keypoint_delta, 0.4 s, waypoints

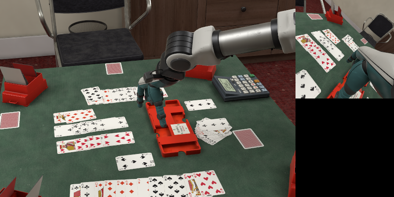R 6 635 1021, 1 100 -4, -50 4 87, 72, tips 15 -12 123, 15 106 124, 6 44 74, -10 40 66. Camera 735, 0 50 87, 100 0 0

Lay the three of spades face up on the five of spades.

R546491565523503535472498476t499500500i500498501m500500500r500500500
